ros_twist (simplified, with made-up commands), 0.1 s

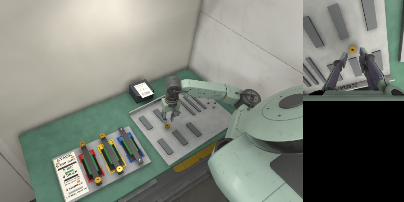R 620 -25 84, 0 1 -100, 27 96 1, 34. Base. Camera 62 479 1021, 56 -39 -73, -53 -84 4

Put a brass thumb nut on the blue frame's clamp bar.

twist: {linear: {x: -0.005, y: -0.007, z: -0.009}, angular: {x: 0.02, y: -0.01, z: 0.04}}
gripper: {position: 0.034}
cmd_vel: {linear: {x: 0.000, y: 0.000}, angular: {z: 0.00}}
